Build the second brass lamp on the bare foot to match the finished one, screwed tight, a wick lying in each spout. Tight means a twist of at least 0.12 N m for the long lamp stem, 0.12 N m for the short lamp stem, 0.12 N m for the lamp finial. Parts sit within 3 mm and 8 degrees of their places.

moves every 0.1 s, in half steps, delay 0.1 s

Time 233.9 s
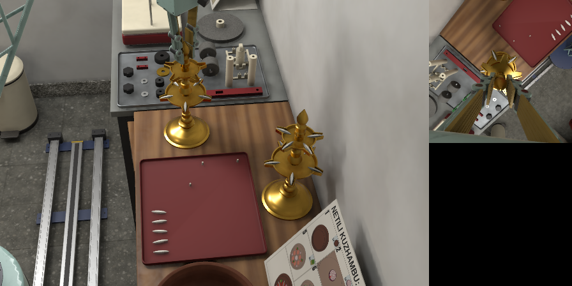C548 R481744552500600500420500440028e424596470

R500502500500530500500
hold
R500502500500502500500
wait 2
R500502500500502500515
hold
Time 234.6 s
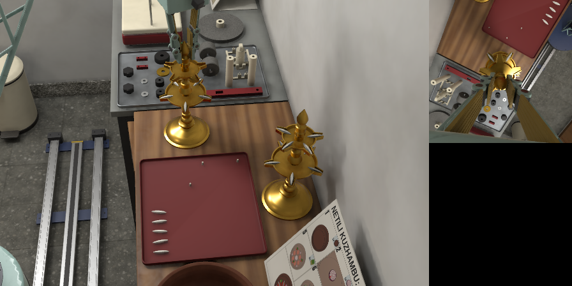C548 R481744552500600500410500457027e424596470

hold
R500500500
hold
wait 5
R500502500
hold
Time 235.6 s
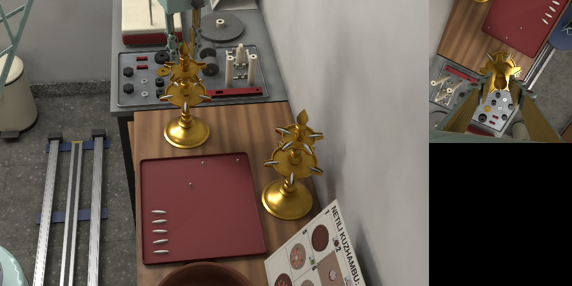C548 R481744552500600500409500458042e424596470

hold
hold
R500480500
R502456500
R500428498
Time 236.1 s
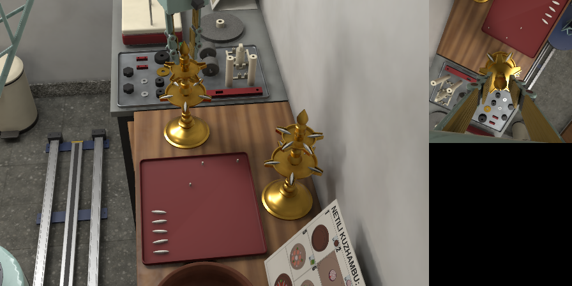C548 R481743552500600500409500458042e424596470

R502418496
R512428487500494500500
R523450476500488502500
R535480460498484502500
R538502446498484502500
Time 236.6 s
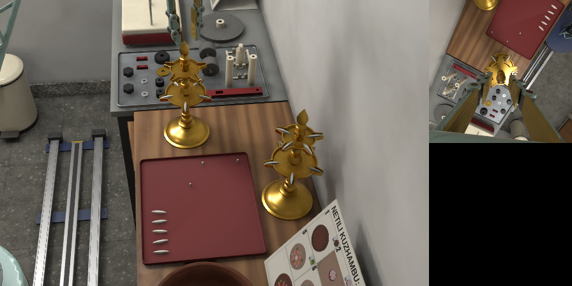C548 R483725550500600501411501454042e421589462

R526532434498482500500
R512554427500478500500
R496568425500476500500
R489574424498476500473
R480578427498474498500
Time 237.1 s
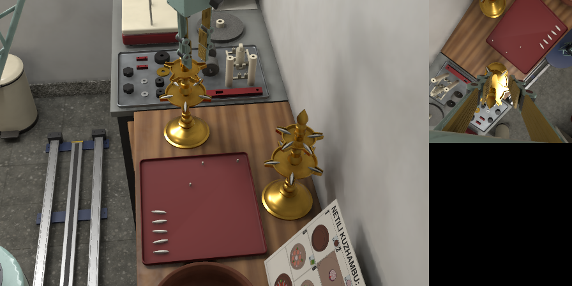C548 R488732535499600501420500440042e424587455

R478578429498474498500
R478578429498474500500
R478578431498476500500
R476580431498476500500
R476580431498474500500
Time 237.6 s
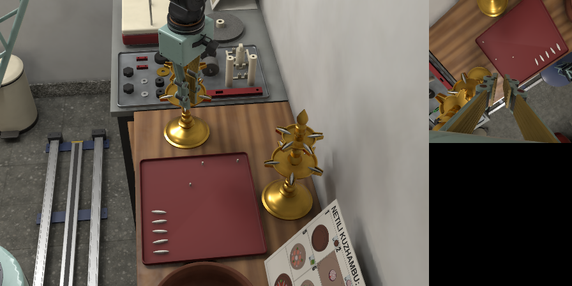C548 R483756513500600501439501421015e427586452

R478580429498474500500
R478580431498476500500
R476578431498476500500
R478580431498474500500
R478580431498474500500
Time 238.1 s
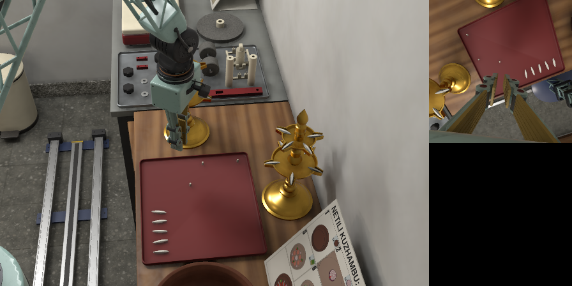C548 R477775497500600501457501410015e435591453

R478580431498476500500
R477582433498476500500
R479582439498476500500
R482578450500478500500
R486570460500480500500
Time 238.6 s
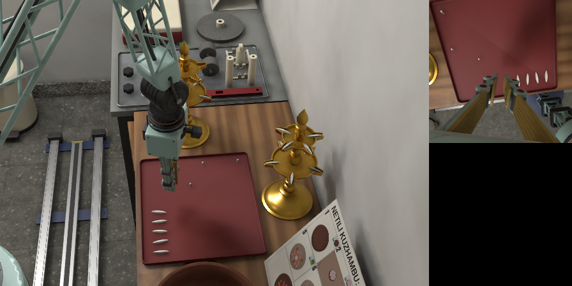C548 R471798479500600500479500402015e448601457

R491554475498486500500
R495538487498492500500
R498520496
hold
R500500500
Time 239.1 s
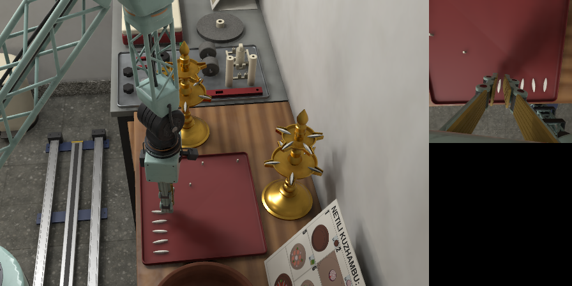C548 R469813471500600500493500400015e457611461

hold
R500504500
R500520500500502500500
R500538498500504500500
R500534498
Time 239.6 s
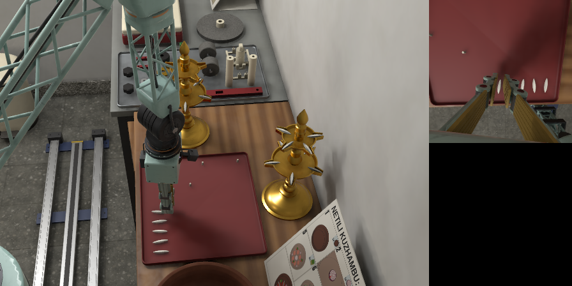C548 R469815471500600500492500400015e458613462

R500518500
hold
hold
hold
R500500500500500500491
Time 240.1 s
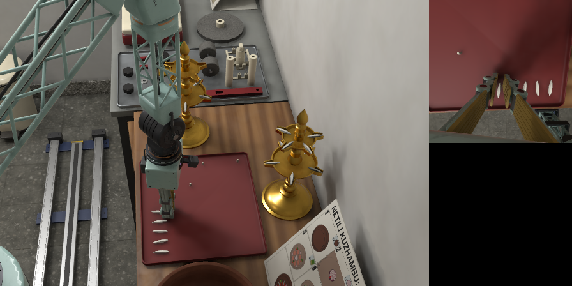C548 R469819471500600500491500400015e461617464

hold
hold
hold
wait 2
R500480502500498500500
R499460506500494500500
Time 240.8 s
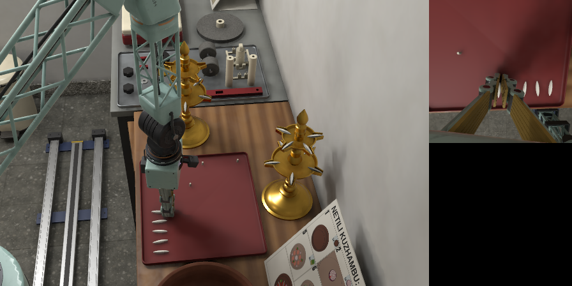C548 R469819471500600500491500400005e461617464

R496448514500480500500
R495452524500468500500
R494454534500462500500
R492454535500462500500
R494456538500462502500
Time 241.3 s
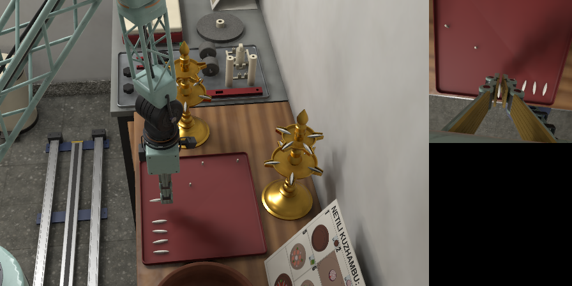C548 R468807476500600500512500401005e451607461

R493458540500462502500
R491460541500462500500
R491462541500462500500
R491462541500462502500
R493462542500462502500
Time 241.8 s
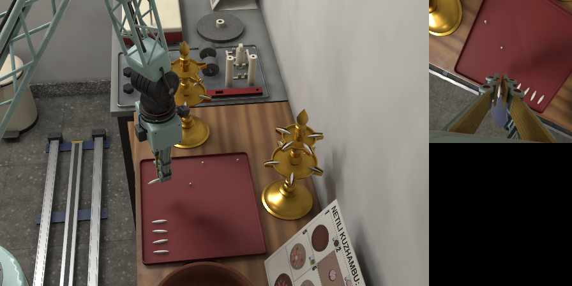C548 R466797485501600500543500410005e440599461

R493460543502462500500
R491460543502464500500
R493462542500464500500
R493462543500462502500
R493462543502462502500
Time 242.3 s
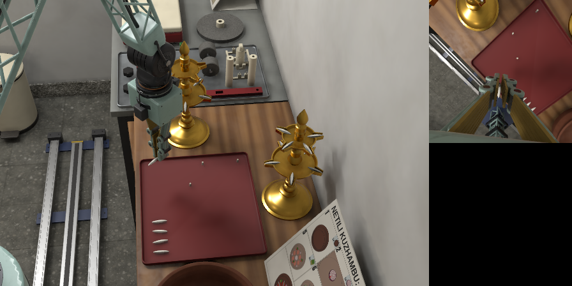C548 R464786496501600500571499430005e431593461

R493462542502462500500
R491462541502462500500
R491460541500462500500
R493462543500462502500
R491462543500462502500
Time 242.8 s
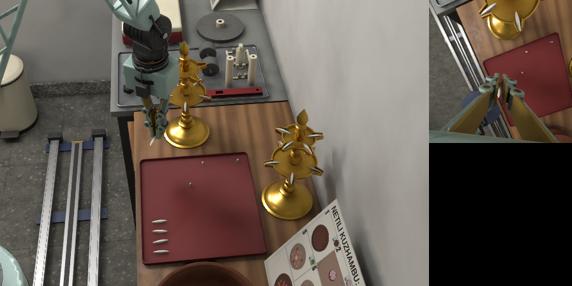C548 R462775509501600500593499463005e423589460

R493462542502462500500
R491462541502462500500
R493462542502462500500
R493462542500464502500
R491460541500464502500
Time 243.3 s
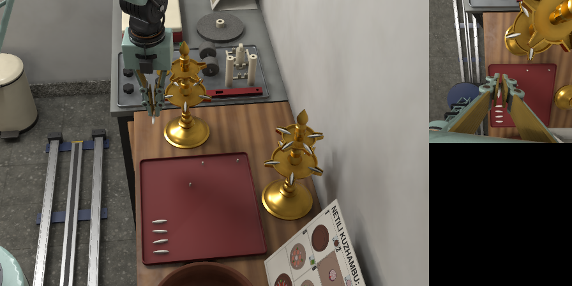C548 R459764520501600500600499498005e417587460

R491462543502462500500
R493462542502462500500
R493462542502462500500
R493464542502462502500
R495464542504464502500
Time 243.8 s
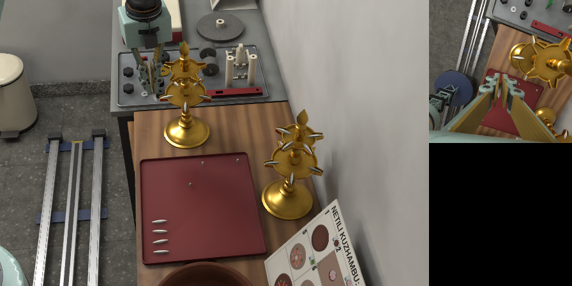C548 R457754531500600500594500533005e413585461

R499466544509466505500
R499466542513466508500
R501468542515466510500
R505470543515466512500
R511474544513466514500
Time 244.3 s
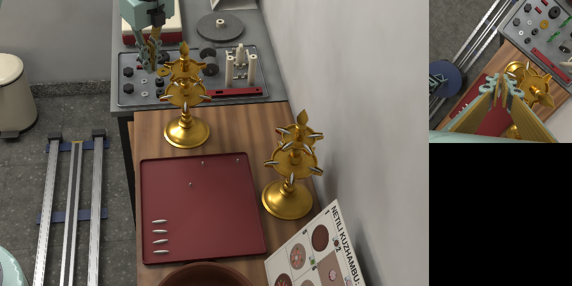C548 R457744542495600506578500562005e412585460

R517478542513466514500
R526488541513466514500
R532500538513466514500
R535516532510466515500
R529530525508466515500
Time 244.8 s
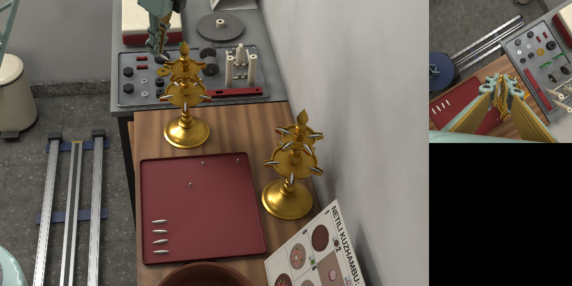C548 R462739553481598512554500584005e421590464

R520538516509474513500
R509538509507484509500
R502522502504492504500
hold
R500500498
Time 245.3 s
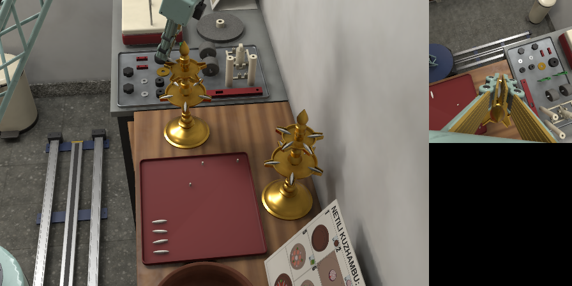C548 R466747557469595511535501594005e432601471

hold
R500502500
R500510500
R500520500
R502520500
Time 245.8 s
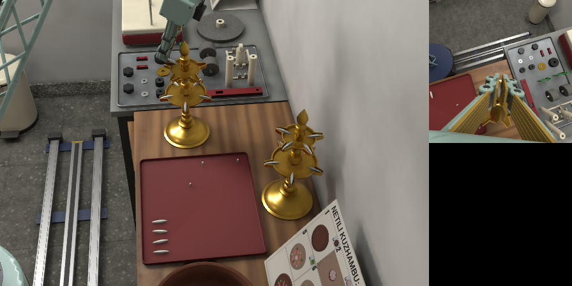C548 R466748557469595511535500594005e432601471

R500512500
R500504500
hold
hold
hold
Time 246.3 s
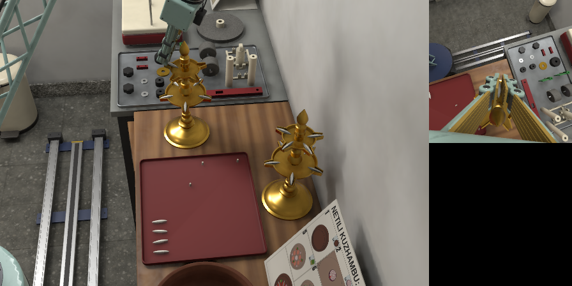C548 R466751557469595511535500594005e433602472

R500500500500500500506
hold
hold
hold
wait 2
R496480498500500498500
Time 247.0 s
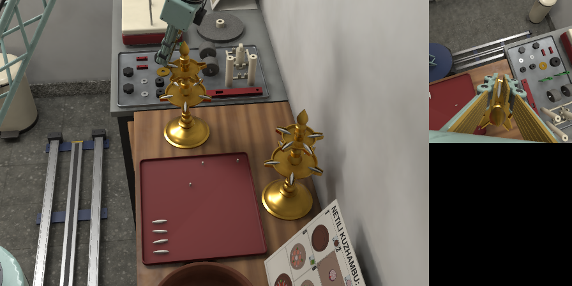C548 R466751557469595511535500594012e433602472

R491462491498498496500
R476458477497496490500
R464474462494492483500
R460496445491492477500
R466516432491490475500
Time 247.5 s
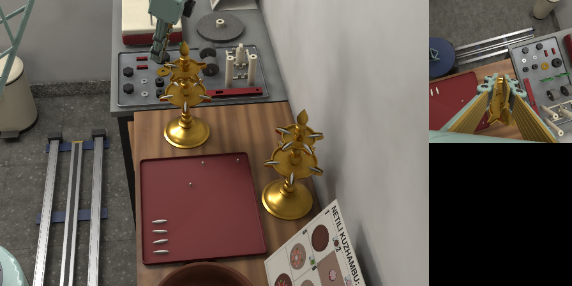C548 R462744553476597509532499595012e425594467

R479538419489488473500
R492552411489488471500
R504560410491488477500
R510564409493486487504
R514566411496486496500
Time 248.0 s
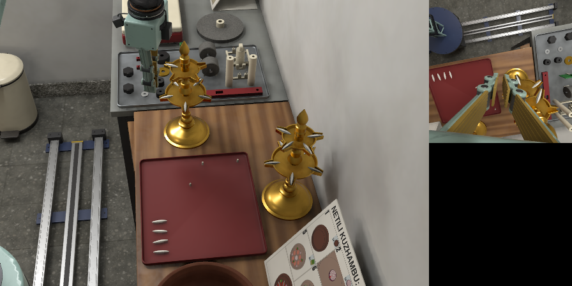C548 R458756529499600502521499598012e414586461

R514564411496488498500
R516564411496488498500
R516566415496488500500
R516566413498488500500
R516566413498488500500
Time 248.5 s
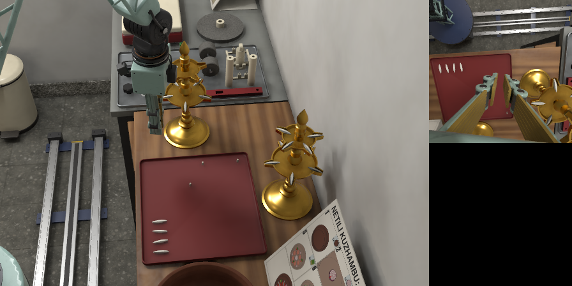C548 R462774506499600501510499600016e423588458

R514564413498488498500
R516564415498488498500
R516564413498488498500
R516566413496488500500
R513568417496488500500
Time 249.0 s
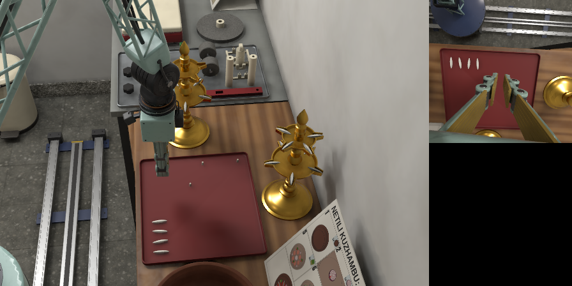C548 R466791483500600501498499600016e437594456

R513570423498488498500
R512568433498490498500
R510564449498492498500
R506552468498494500500
R502538484498496500500
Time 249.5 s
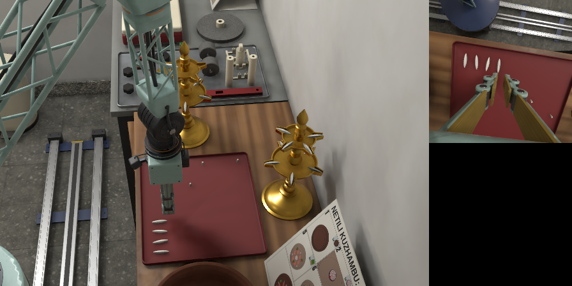C548 R469808466500600501489499599016e456606455

R501520494
hold
hold
hold
R500522502
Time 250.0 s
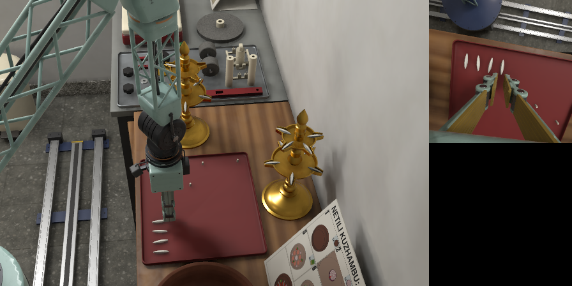C548 R469813464500600500487500599016e460611456

R500540502
R500536502
R500516500
R500504500
hold
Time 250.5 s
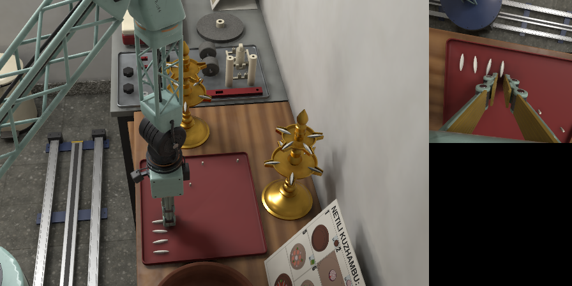C548 R469819464500600500487500599016e464617460

hold
R500500500500500500491
hold
hold
hold
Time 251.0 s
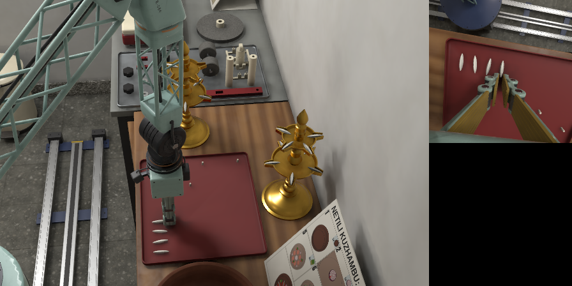C548 R469819464500600500487500599006e464617460

hold
hold
R500480502500502500500
R499458506500508500500
R498442516500520500500
R499444526500532500500
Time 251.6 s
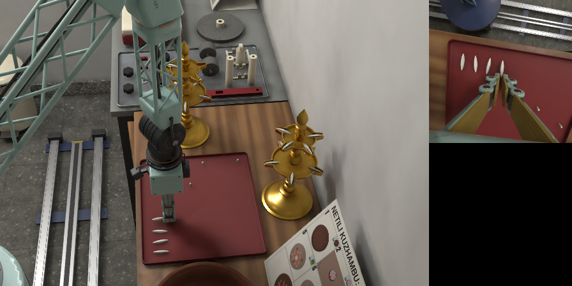C548 R469817465500600500489500599005e461613458

R500444534500538500500
R500446538500540500500
R499448542500540502500
R499450542500538502500
R501450542500538502500
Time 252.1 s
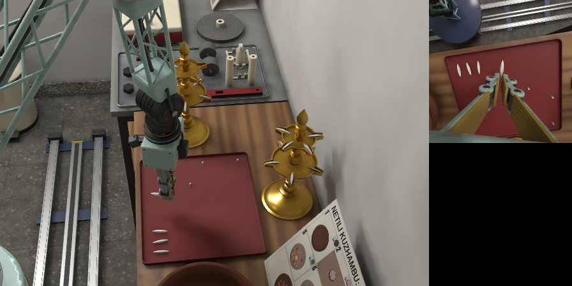C548 R469800474500600500523500597005e448601455

R499452542500540500500
R499452544500540500500
R497452544502538500500
R501452544502538502500
R499450544502538502500
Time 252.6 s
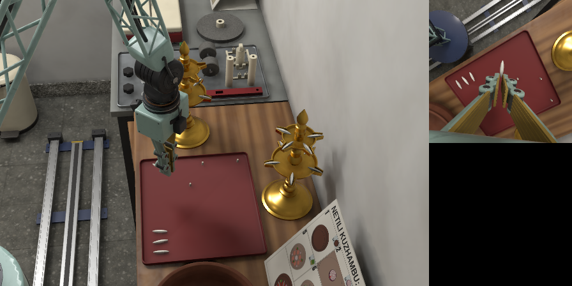C548 R469788484501600499554500584005e437593454

R499452544500538500500
R499452542500538500500
R499452544502538502500
R499452544502540502500
R499450544500540500500
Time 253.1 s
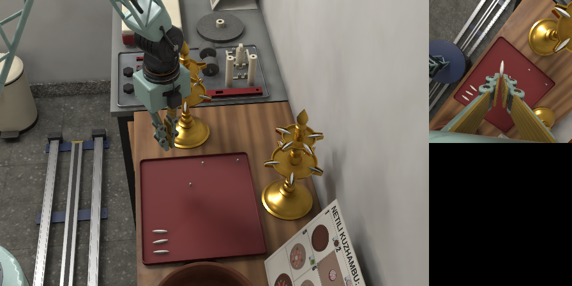C548 R469775496500600499580500560005e428587453

R499452544500538500500
R499452542502538500500
R501452542502538500500
R499452544502538502500
R499454544500538502500
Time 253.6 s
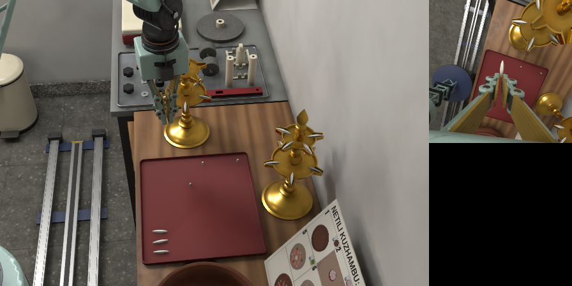C548 R469760508501600500597499523005e421583452

R501454542496538500500
R499456542490536501500
R499458542486534502500
R499460540484534502500
R499462542483534504500
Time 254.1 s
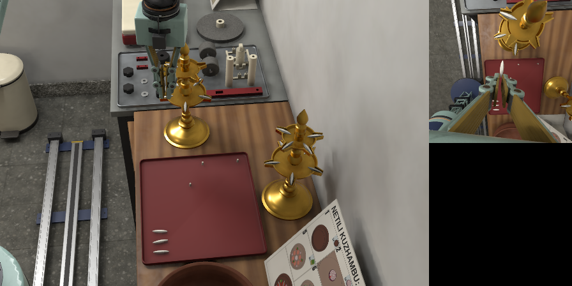C548 R468747520499600494599500488005e417584455

R499468546483534504500
R502480551483534506500
R502496553483534508500
R508518549483536510500
R513534542485534510500
